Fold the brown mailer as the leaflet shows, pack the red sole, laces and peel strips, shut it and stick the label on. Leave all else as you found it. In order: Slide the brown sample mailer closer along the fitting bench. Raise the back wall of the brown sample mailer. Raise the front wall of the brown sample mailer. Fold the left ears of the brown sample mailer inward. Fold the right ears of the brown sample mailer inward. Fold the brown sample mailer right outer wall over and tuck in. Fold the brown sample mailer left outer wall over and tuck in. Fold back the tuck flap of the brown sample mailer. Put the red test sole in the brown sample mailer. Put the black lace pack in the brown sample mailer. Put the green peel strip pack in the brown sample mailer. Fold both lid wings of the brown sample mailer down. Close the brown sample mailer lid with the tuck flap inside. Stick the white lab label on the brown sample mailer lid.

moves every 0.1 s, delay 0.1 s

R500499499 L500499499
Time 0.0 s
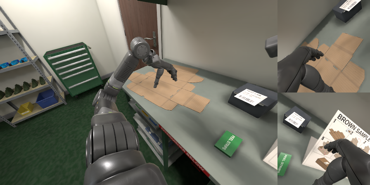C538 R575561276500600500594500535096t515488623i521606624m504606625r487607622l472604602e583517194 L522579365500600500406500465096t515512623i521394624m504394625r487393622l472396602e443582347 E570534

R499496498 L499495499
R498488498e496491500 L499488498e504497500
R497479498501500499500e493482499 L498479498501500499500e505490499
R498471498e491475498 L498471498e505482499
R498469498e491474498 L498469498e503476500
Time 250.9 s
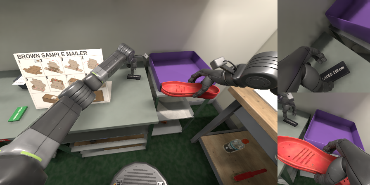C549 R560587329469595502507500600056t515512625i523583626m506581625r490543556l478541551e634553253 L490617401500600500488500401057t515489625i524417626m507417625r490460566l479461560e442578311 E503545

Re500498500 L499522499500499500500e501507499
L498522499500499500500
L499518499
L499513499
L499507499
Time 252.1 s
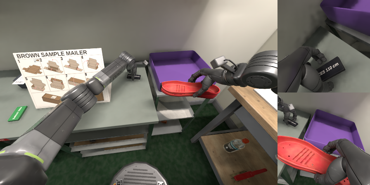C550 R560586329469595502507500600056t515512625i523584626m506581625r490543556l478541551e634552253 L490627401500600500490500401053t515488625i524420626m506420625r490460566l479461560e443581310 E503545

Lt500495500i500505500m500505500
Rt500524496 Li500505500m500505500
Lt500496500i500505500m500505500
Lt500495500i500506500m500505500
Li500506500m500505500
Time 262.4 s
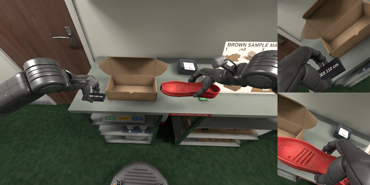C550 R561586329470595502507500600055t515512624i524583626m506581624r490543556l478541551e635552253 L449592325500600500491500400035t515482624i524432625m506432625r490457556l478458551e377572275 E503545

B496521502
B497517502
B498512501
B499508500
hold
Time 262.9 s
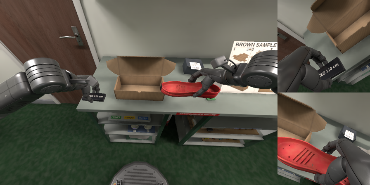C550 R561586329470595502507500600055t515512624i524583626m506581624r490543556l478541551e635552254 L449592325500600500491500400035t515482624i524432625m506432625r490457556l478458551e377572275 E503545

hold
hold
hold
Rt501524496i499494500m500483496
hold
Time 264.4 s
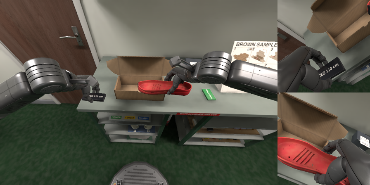C550 R530591338470595501506501600055t515512624i524583626m506581625r490543556l478541551e617553283 L449592325500600500491500400035t515482624i524432625m506432625r490457556l478458551e377572275 E503545

R455508519e462504536
R457510523501499501500e462505532
R464510530
R472511536
R481511543
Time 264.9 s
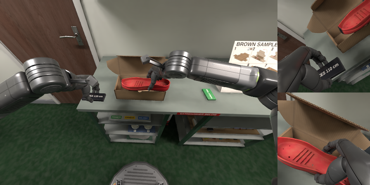C550 R510597353469595501504500600055t515512624i524583626m506581625r490543556l478541551e600555297 L449592325500600500491500400035t515482624i524432625m506432625r490457556l478458551e377571274 E503545

R488510543500499500500
R495506530
hold
R502498501501500501500
hold
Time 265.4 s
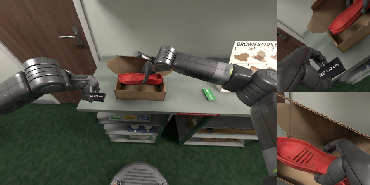C550 R507599363469595500503501600055t515512624i524583626m506581625r490543556l478541551e592558301 L449592324500600500491500400035t515482624i524432625m506432625r490457556l478458551e377571274 E503545

hold
R501513499e501503499
R501526499t502524496i499493500
R501535499
R501535500
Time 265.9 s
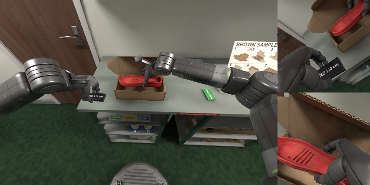C550 R507608363469595500503501600055t515512625i523583626m506581625r490543556l478541551e593561301 L449592325500600500491500400035t515482624i524432625m506432625r490457556l478458551e377572274 E503545

R500535499501499500500
R500533499
R501527499
R501518499
R501508499
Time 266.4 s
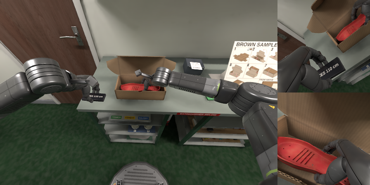C550 R507623363469595501502500600055t515512625i523583626m506581625r490543556l478541551e592570300 L449592325500600500491500400035t515482624i524432625m506432625r490457556l478458551e377572274 E503545

hold
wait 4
R502498499
hold
hold
hold
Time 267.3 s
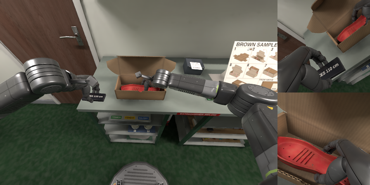C550 R507623363469595501502500600055t515512625i523583626m506581625r490543556l478541551e592571300 L449592325500600500491500400035t515482624i524432625m506432625r490457556l478458551e377572274 E503545

Rt500518498i500495500m500487497
Rt500506500i500498500m500495500
R501499500t500499500i500501500m500501500
Rt500499500i500501500m500501500
Rt500499500i500502500m500502500
Rt500499500i500502500m500502500
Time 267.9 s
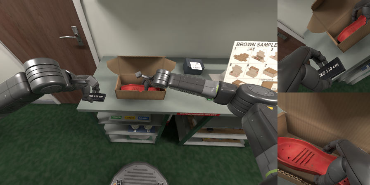C550 R507624363469595501502500600062t515508625i523585626m506583625r490543556l478541551e592571300 L449592325500600500491500400035t515482624i524432625m506432625r490457556l478458551e377572274 E503545

Rt500495500i500507500m500506500r500499501l500499501
Rt500489500i500512500m500513500r500499502
Rt500489499i500512499m500514499r500500505l500499504
Rt500494499i500506499m500512499r500499504l501499504
Rt500499500m500505500r500499508l501499508
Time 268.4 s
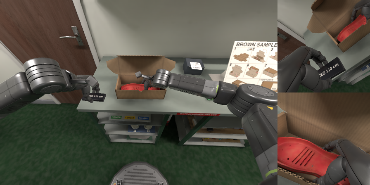C550 R507624363469595501502500600083t515500625i523598626m506596625r490542560l478540554e592571300 L449592325500600500491500400035t515482624i524432625m506432625r490457556l478458551e377572274 E503545

Ri500497500m500501500
R501498500500500500500t500503500i500499500m500496500l500500503
Rt500508501i500498501m500493500r500500499l500500499
Rt501514501i500496501m500492500r500500497l501500497
Rt500496499i500498499m500502500r500500501l500500501
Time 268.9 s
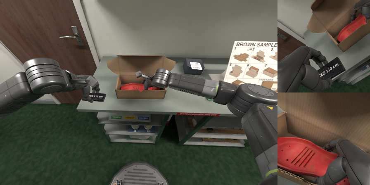C550 R507623363469595501502500600076t515504625i523596626m506593625r490541564l479539558e591570300 L449592325500600500491500400035t515482624i524432625m506432625r490457556l478458551e377572274 E503545

Rt500493499
Rt500492499m500503500r500500502l500500502
Rr500500501
hold
R501494499
R501484499e501489502
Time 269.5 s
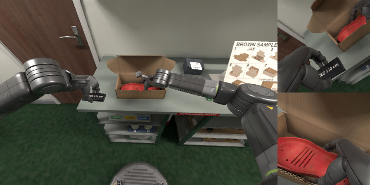C550 R507623363469595501502500600081t515499625i523595625m506595626r490540566l479539560e591570300 L449592325500600500491500400035t515482624i524432625m506432625r490457556l478458551e377572274 E503545

R501472499t501497499e502482503
R501462499
R502457498501496499500
R505453496502489498500
R515459491503483496500t500501500m500499500
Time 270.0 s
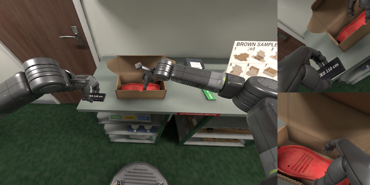C550 R508608363470595501499499600084t515496624i523595625m506596625r490540566l479539560e594561300 L449592324500600500491500400035t515482624i524432625m506432625r490457556l478458551e377571274 E503545

R529469486504480496500t500502501e532481482
R541482483505479496500 L506500503
R547490483505479496500 L514501510
R548496486504480496500 L520503516
R549498490504480496500 L522504519500499500500
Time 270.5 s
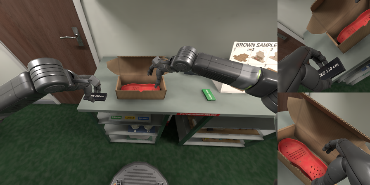C549 R526597357478597499463493593082t516498625i523595625m506595625r490540566l479539560e611556289 L453593328500600500491500400035t515482624i524432625m506432625r490457556l478458551e381574280 E503545

R550499493504480496500 L522504519
R551500494505480495500 L523504519
R550502495505480495500 L522503518
R549502496505480495500 L522503518
R550503497504480495500e513503482 L521503519501499500500
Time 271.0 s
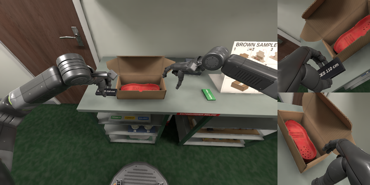C550 R548598354484599500437490577082t516498625i523595625m506595625r490540566l479539560e622558276 L462596337500600500492500400035t515482624i524432625m506432625r490457556l478458551e392578290 E503545

R549502498504479496500e510503485 L521504519
R549503499504479496500e507503489 L521504519i498507498m500507497
R549504499505479495500 L522504519
R549506499505480495500 L522504519
R549506499505480495500 L521504519500499500500
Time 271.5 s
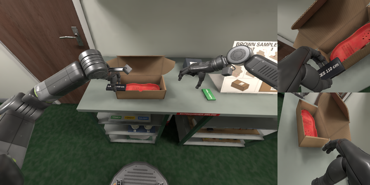C550 R572600354491600503415491551082t516498625i523595625m506595625r490540566l479539560e626560270 L473598347500600500493500400035t515482624i523432625m506432624r490457556l478458551e403579298 E503545

R549509499504480495500 L521504519
R548511500505479495500 L521504518
R546515502505479495500 L521504518
R543519503505480495500 L520503519
R541523504504480495500e484502522 L520504519501499500500t500487498i500506499m500506498
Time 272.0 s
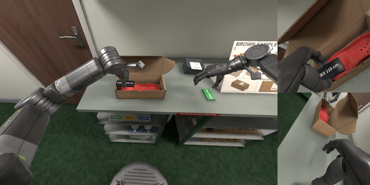C550 R596606355496600509402494519082t516498625i523595625m506595625r490540566l479539560e623563274 L483600356499600499494499400035t515482624i523432625m506432624r490457556l478458551e414579304 E503545

R540527505504480495500 L520504519
R531521505504484496500 L516502515
R517511502503491497500 L508500508
R504502500
hold
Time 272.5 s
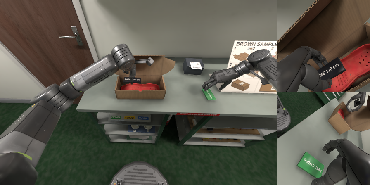C550 R610616357498599514400499495082t516498625i523595625m506595625r490540566l479539560e616563281 L490602363499600500495500400035t515482624i524432625m506432624r490457556l478458551e421579306 E503545

L499499498
hold
hold
hold
R497498499
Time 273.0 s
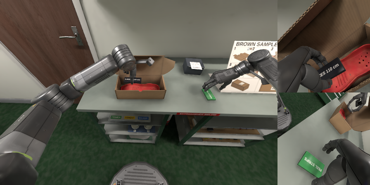C550 R611616357499599514400500495082t516498625i523595625m506595625r490540566l479539560e616563282 L491602363499600500495500400035t515482624i524432625m506432624r490457556l478458551e421579307 E503545

hold
R498499499
hold
R499499499
Rt499501500i500495501m500497500 L499501499
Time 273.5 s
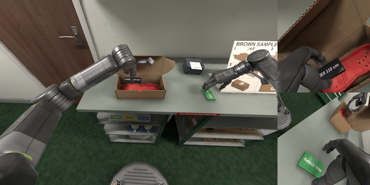C550 R610616357499599514400500495082t516498625i523595625m506595625r490540566l479539560e616564282 L491602363499600500495500400035t515482624i524432625m506432624r490457556l478458551e421579307 E503545

Rt499503500i500493501m500495500 L499511499e499502499
R499499499m500495500 L500522499500499500500
R499507499t500503500m500495500 L501530499
R498515499t500502500m500497500 L501531499500499499500
R498521499500501500500t500502500 L501531499500499499500
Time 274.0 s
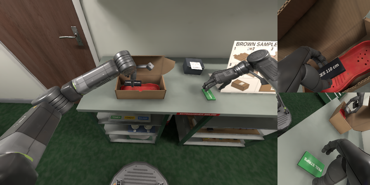C550 R610618357499599514400500495072t515501625i523588626m506589625r490540566l479539560e616565282 L491611363499600500496500400035t515482624i524432625m506432624r490457556l478458551e421583305 E503545

R498521499t500502500 L501529500
R499518499t500502500 L501524499500499500500
R499515498t500502500 L500518499
R499508499t500501500i500501500m500498500 L499509499
Rt500509500i500497500m500494499r500500498l500500498
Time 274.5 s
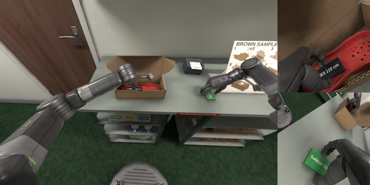C550 R610626357499599514400499496069t515504625i523588626m506588625r490540566l479539560e614569283 L492622364500600500497500400035t515482624i524432625m506432624r490457556l478458551e421589303 E503545

Rt501518500i500492500m500491499r500500497
Rt501519499i500490500m500492499l501500497
Rt501495499i501501499m500505500r500500502l500500501
Rt500496500i501499500m500498501 L499501499t501493499i500503499m500503499
R500501499t500494500i501496500m500501501 L499499499t500499500i500500501m500501500
